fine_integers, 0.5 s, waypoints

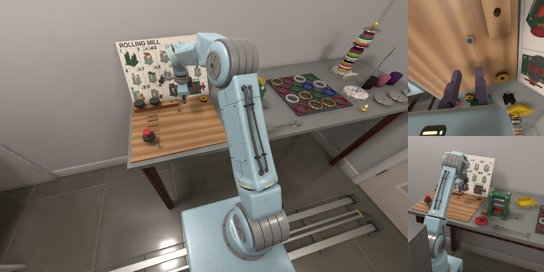R 640 105 89, 0 0 -100, 99 -13 0, 27. Base. Camera 14 166 557, 61 -16 -78, -25 -97 0
63965,10454,8922,23556,20739,0,2719,0,0,0

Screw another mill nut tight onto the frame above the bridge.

64868,13884,4474,21258,23084,-34,2718,1,1,0
